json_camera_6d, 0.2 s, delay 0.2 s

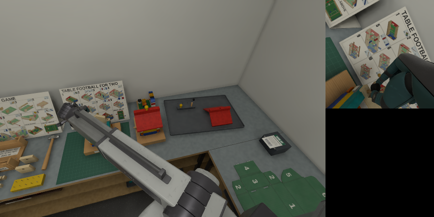R -479 70 953, 24 58 78, -51 -61 61, 0, tips 15 35 122, 16 63 122, 6 33 75, -8 29 68, -17 31 60. Base. Head -36 46. Camera 912, 0 -69 -72
{"arm": {"position": [-0.479, 0.070, 0.953], "rotation": [-0.827, 0.542, -0.146, -0.508, -0.611, 0.607], "gripper": 0.000, "thumb": [0.015, 0.035, 0.122], "index": [0.016, 0.063, 0.122], "middle": [0.006, 0.033, 0.075], "ring": [-0.008, 0.029, 0.068], "little": [-0.017, 0.031, 0.060]}, "base": [0.000, 0.000, 0.000], "head": [-0.622, 0.808]}

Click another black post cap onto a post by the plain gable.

{"arm": {"position": [-0.479, 0.076, 0.959], "rotation": [-0.828, 0.541, -0.149, -0.509, -0.612, 0.605], "gripper": 0.000, "thumb": [0.016, 0.040, 0.120], "index": [0.017, 0.059, 0.121], "middle": [0.006, 0.033, 0.078], "ring": [-0.009, 0.029, 0.068], "little": [-0.016, 0.031, 0.063]}, "base": [0.000, 0.000, 0.000], "head": [-0.620, 0.809]}
